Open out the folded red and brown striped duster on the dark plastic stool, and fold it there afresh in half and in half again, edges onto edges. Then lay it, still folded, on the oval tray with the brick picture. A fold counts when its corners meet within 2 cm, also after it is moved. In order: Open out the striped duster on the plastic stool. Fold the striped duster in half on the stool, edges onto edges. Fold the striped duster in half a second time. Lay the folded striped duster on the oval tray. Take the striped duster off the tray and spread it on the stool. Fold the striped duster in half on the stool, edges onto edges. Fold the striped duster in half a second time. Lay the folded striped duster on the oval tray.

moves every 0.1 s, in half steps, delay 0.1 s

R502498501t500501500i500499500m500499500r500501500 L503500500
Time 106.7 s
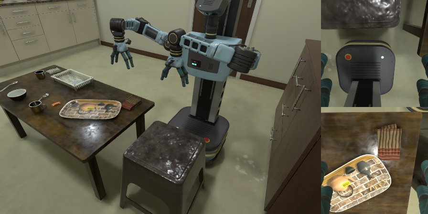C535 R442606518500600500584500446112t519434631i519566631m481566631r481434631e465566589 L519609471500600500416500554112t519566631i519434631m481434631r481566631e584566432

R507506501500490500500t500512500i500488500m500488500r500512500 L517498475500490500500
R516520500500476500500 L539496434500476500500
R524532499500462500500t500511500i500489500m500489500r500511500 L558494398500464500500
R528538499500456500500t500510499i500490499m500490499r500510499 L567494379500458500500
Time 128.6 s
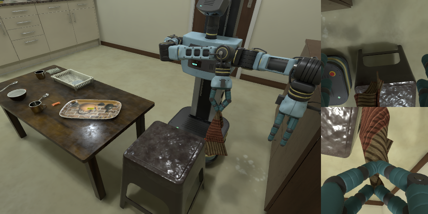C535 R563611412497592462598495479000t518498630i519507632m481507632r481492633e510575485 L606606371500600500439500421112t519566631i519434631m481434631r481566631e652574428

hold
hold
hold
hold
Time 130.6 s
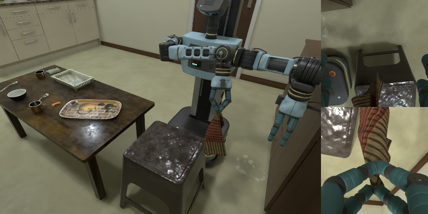C535 R563611412497592462598495479000t518498630i519507632m481507632r481492633e510575485 L606606371500600500439500421112t519566631i519434631m481434631r481566631e652574428

hold
hold
hold
hold
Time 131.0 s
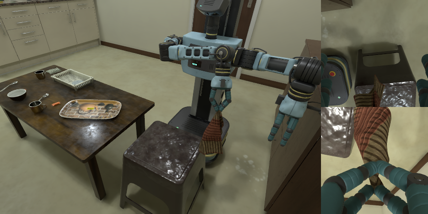C535 R563611412497592462598495479000t518498630i519507632m481507632r481492633e510575485 L606606371500600500439500421112t519566631i519434631m481434631r481566631e652574428

hold
hold
hold
hold
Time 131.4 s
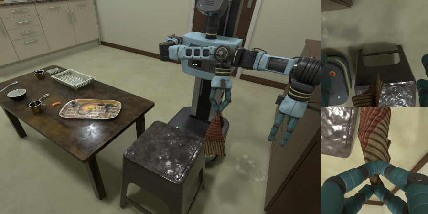C535 R563611412497592462598495479000t518498630i519507632m481507632r481492633e510575485 L606606371500600500439500421112t519566631i519434631m481434631r481566631e652574428

hold
hold
hold
hold
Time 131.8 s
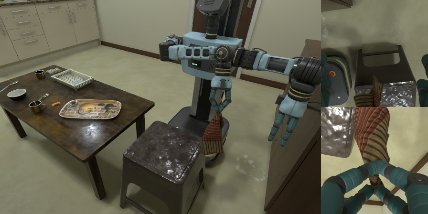C535 R563611412497592462598495479000t518498630i519507632m481507632r481492633e510575485 L606606371500600500439500421112t519566631i519434631m481434631r481566631e652574428

hold
hold
hold
hold
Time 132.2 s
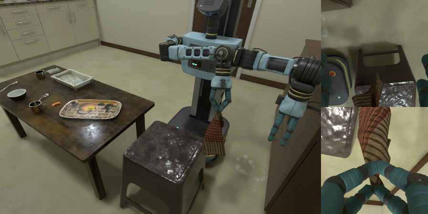C535 R563611412497592462598495479000t518498630i519507632m481507632r481492633e510575485 L606606371500600500439500421112t519566631i519434631m481434631r481566631e652574428

hold
hold
hold
hold
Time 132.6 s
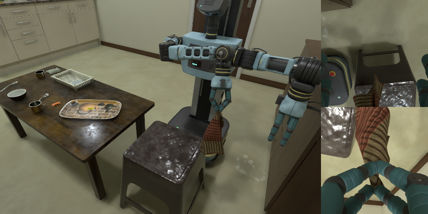C535 R563611412497592462598495479000t518498630i519507632m481507632r481492633e510575485 L606606371500600500439500421112t519566631i519434631m481434631r481566631e652574428

hold
hold
hold
hold
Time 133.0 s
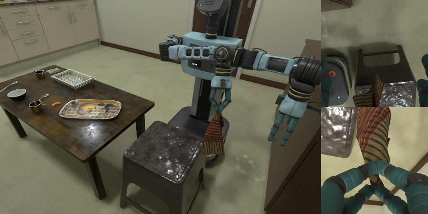C535 R563611412497592462598495479000t518498630i519507632m481507632r481492633e510575485 L606606371500600500439500421112t519566631i519434631m481434631r481566631e652574428

hold
hold
hold
hold
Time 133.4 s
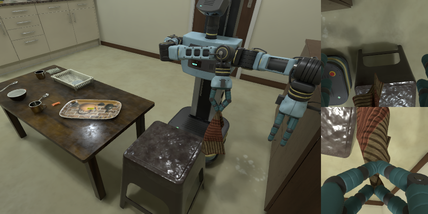C535 R563611412497592462598495479000t518498630i519507632m481507632r481492633e510575485 L606606371500600500439500421112t519566631i519434631m481434631r481566631e652574428

hold
hold
hold
hold
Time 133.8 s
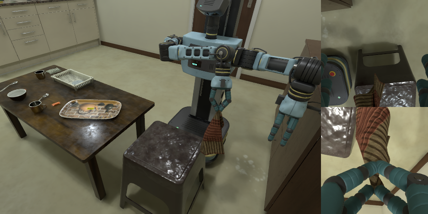C535 R563611412497592462598495479000t518498630i519507632m481507632r481492633e510575485 L606606371500600500439500421112t519566631i519434631m481434631r481566631e652574428

hold
hold
hold
hold
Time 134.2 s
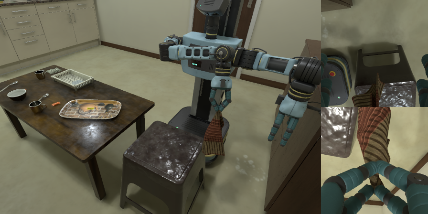C535 R563611412497592462598495479000t518498630i519507632m481507632r481492633e510575485 L606606371500600500439500421112t519566631i519434631m481434631r481566631e652574428

hold
hold
hold
hold
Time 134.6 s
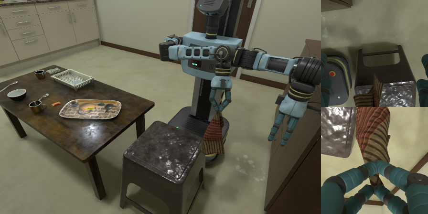C535 R563611412497592462598495479000t518498630i519507632m481507632r481492633e510575485 L606606371500600500439500421112t519566631i519434631m481434631r481566631e652574428

hold
hold
R499538502
R495574503
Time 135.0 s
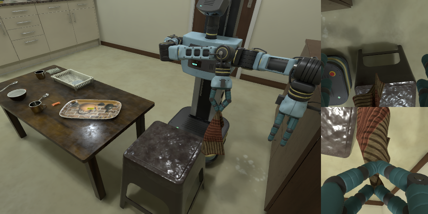C535 R563612412497592462598495479000t518498630i519507632m481507632r481492633e510575485 L606606371500600500439500421112t519566631i519434631m481434631r481566631e652574428

R471596511
R446588521
R418568530e410534524
R403554536e404522531
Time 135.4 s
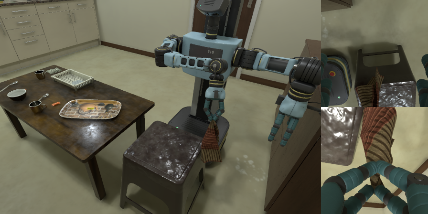C535 R556628414497592461598494479000t518498630i519507632m481507632r481492633e500583486 L606606371500600500439500421112t519566631i519434631m481434631r481566631e652574428

R395546537
R392546537501500498500
R392552534497504490500
R393556533494510482500
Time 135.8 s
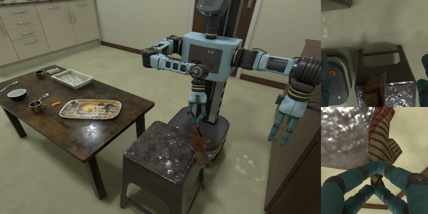C535 R538636420498592461597493479000t518498630i519507632m481507632r481492633e483588494 L606606371500600500439500421112t519566631i519434631m481434631r481566631e652574428

R395562530491512475500
R398564529491514473500
R402564527491512473500
R405564527493512474500
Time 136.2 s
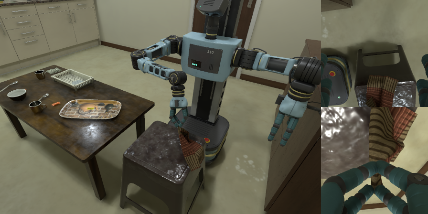C535 R520647425509589456593476472000t518498630i519507632m481507632r481492633e467597509 L606606371500600500439500421112t519566631i519434631m481434631r481566631e652574428

R410560524498510473500r500542467e454534581
R416556523501508473500e466526570
R420554521504506472500
R423554521504506472500
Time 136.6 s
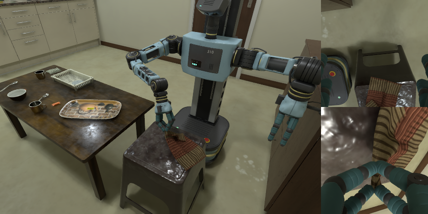C535 R506657429521586454587462468000t518498630i519507632m481507632r481492633e460602522 L606606371500600500439500421112t519566631i519434631m481434631r481566631e652574428

R421556519504506472500
R421556522504504472500
R421556522504504472500
R427552522504504475500
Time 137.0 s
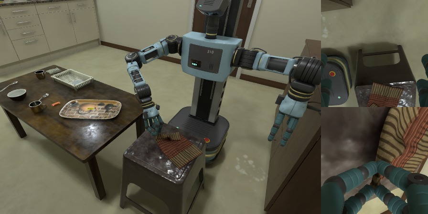C535 R493667432534583456578449465000t518498630i519507632m481508632r481492633e459607530 L606606371500600500439500421112t519566631i519434631m481434631r481566631e652574428

R449536513502504481500
R474518507
R492504504
hold
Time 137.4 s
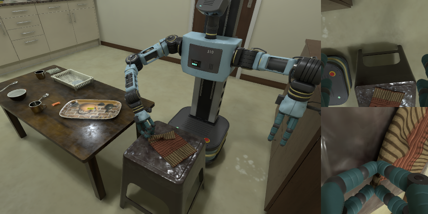C535 R486672434541580456573443463000t518498630i519507632m481508632r481492633e459610532 L606606371500600500439500421112t519566631i519434631m481434631r481566631e652574428

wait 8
R500498503
hold
Rt501524484m500461470r500541468
Rt501513491i500473482m500473481r500529480
Rt500490499i500500495m500499495r500502494
Rt500478501i500520499m500520499r500481498
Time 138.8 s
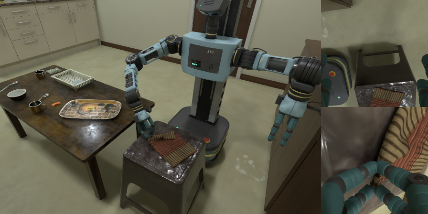C535 R486672434540580456573443463000t518497630i519507631m481508632r481492633e459610533 L606606371500600500439500421112t519566631i519434631m481434631r481566631e652574428

Rt500474501i500523500m500523499r500477498
Rm500525501r500476500
Rm500512500r500488500
Rm500504500r500496500
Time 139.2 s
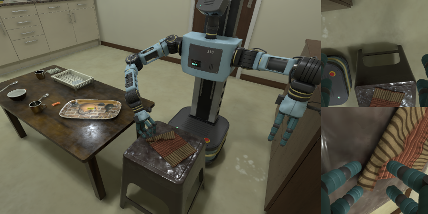C535 R486672434540580456573443463039t518472631i519527631m481529631r481471631e459610533 L606606371500600500439500421112t519566631i519434631m481434631r481566631e652574428

R496498502m500499500
R478492506
R456484511503500502500
R449466510511500511500
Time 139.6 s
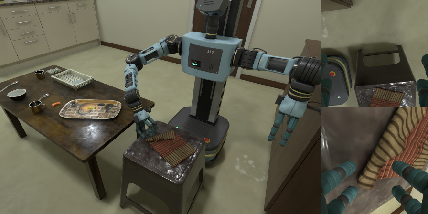C535 R484671434540580456573443463043t518470631i519529631m481531631r481469631e458610533 L606606371500600500439500421112t519566631i519434631m481434631r481566631e652574428

R461448508522500520500
R500436500532500528500e499442453
R539434495535502533500
R585446488531504529500
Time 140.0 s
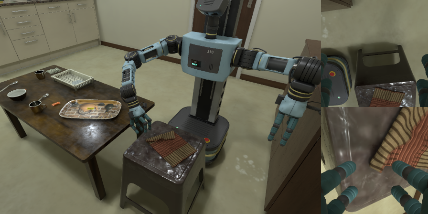C535 R479663435531589467579457456043t518470631i519529631m481530631r481469631e458601528 L606606371500600500439500421112t519566631i519434631m481434631r481566631e652574428

R615462486524506524500
R635476484521506519500
R639480482519504515500
R642482482517504514500e568480404
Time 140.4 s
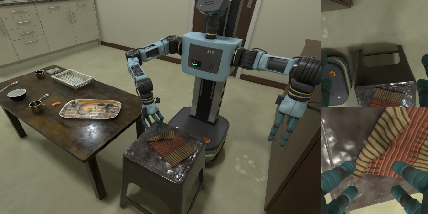C535 R498657433516597481582476448043t518470631i519529631m481530631r481469631e464597513 L606606371500600500439500421112t519566631i519434631m481434631r481566631e652574428

R642480482517504514500
R640480483516506515500
R640480483517506514500
R640480483516504515500
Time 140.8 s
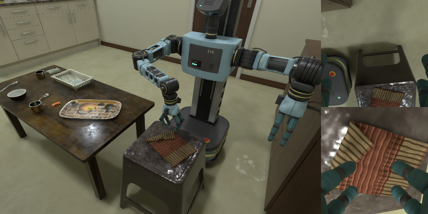C535 R522654430507599491582489444043t518470631i519529631m481530631r481469631e479594497 L606606371500600500439500421112t519566631i519434631m481434631r481566631e652574428

R632482484516504512500
R594486490510502510500
R548492497
hold
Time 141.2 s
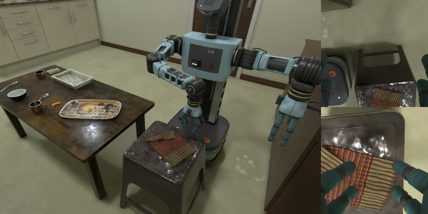C535 R542651427499600500581500442043t518470631i519529631m481530631r481469631e496592488 L607606371500600500439500421112t519566631i519434631m481434631r481566631e652574428

hold
hold
R481502508500518500500t500506500i500495500m500494500r500505500e486496504
R464506517500536500500t500511500i500490500m500489500r500511500
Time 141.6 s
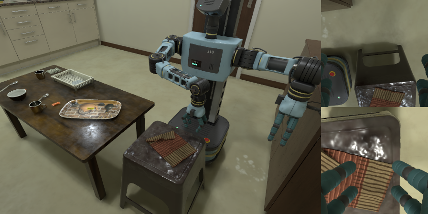C535 R543651427499600500581500441043t518470631i519529631m481530631r481469631e496592488 L606606371500600500439500421112t519566631i519434631m481434631r481566631e652574428

R449508523500550500500t500505500i500496500m500495500r500505500
R447512525498554499500t500507499i500488498m500489498r500511498
R447516525500554500500t500503500i500496500m500496500r500503500
R446520526500554500500r500504500
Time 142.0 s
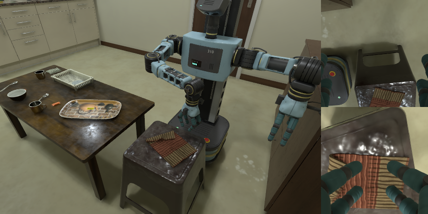C535 R535653431499600499561500421026t518479631i519520630m481521630r481479630e487593492 L606606371500600500439500421112t519566631i519434631m481434631r481566631e652574428

R442528528501552498500t500506498i500492498m500492498r500508498
R439538529501554498500t500516494i500477490m500477490r500523491
R438544530500554500500t500503499i500496499m500495499r500504499e456514534
R442546528500550500500t500495503i500507503m500507503r500494503e461518533
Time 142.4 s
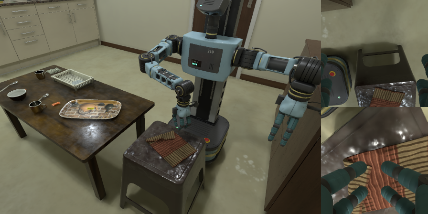C535 R525658435500600500533500406002t518489628i519508627m481508627r481491627e479596498 L606606371500600500439500421112t519566631i519434631m481434631r481566631e652574428

R460532522500534500500t500490504m500513505e474512523
R479516511500518500500e489508511
Ri500504501
R499500502
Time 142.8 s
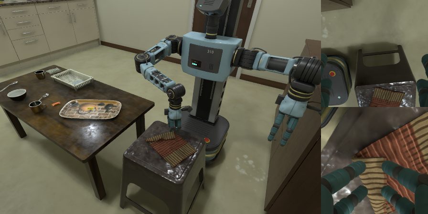C535 R519663438500600500514500401021t518481631i519518631m481518631r481482631e476598501 L606606371500600500439500421112t519566631i519434631m481434631r481566631e652574428

hold
R499502502
R491520498500498500500
R484540495500494500500
